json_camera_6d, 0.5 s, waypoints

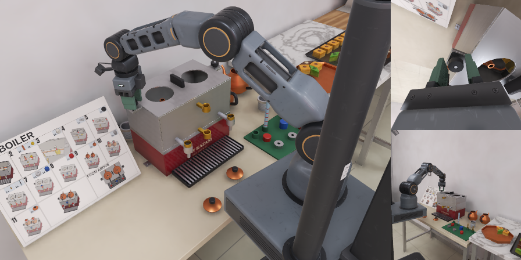R -195 -90 1055, 5 77 63, 23 -62 75, 38. Base. Camera 1604, -5 -77 -63
{"arm": {"position": [-0.195, -0.090, 1.055], "rotation": [-0.972, -0.102, 0.211, 0.228, -0.624, 0.747], "gripper": 0.038}, "base": [0.000, 0.000, 0.000]}

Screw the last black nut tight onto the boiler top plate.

{"arm": {"position": [-0.195, -0.090, 1.055], "rotation": [-0.578, 0.537, -0.615, -0.814, -0.329, 0.478], "gripper": 0.038}, "base": [0.000, 0.000, 0.000]}
